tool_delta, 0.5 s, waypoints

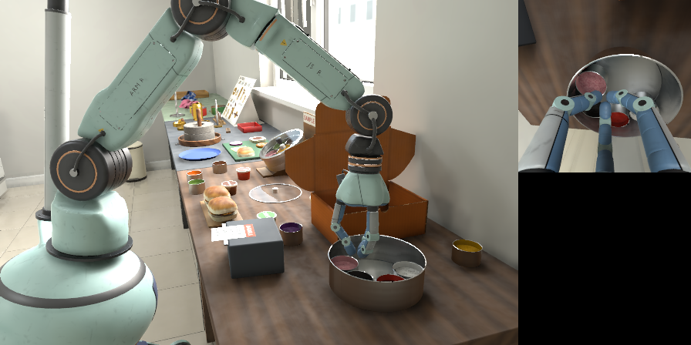R 171 374 670, -7 99 -14, 96 3 -28, 7, tips 0 -13 147, 10 6 146, -9 6 145. Base. Camera 444, -2 30 95, 100 5 0

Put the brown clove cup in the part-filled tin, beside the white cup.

R521437430480515502504t500499500i502501501m497500501
